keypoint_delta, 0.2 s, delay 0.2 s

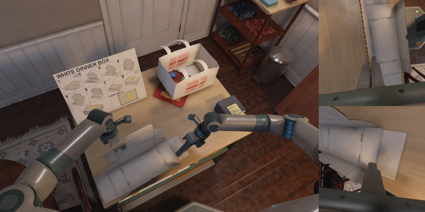R 140 1069 354, -49 82 -29, 71 57 42, 0. L -123 932 338, 20 98 1, 50 -10 -86, 2. Base. Camera 1106, 3 86 51, 100 -4 0

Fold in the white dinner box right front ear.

R511507428510509503519511508 L500504500499500503503499495 B500500500
